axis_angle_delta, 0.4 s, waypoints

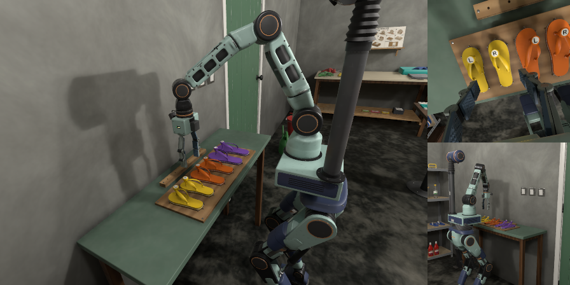R 431 231 171, -1 0 -100, 0 -100 0, 80. Base. Camera -40 858 612, 44 -78 -44, -88 -47 -6

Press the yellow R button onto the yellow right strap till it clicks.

done
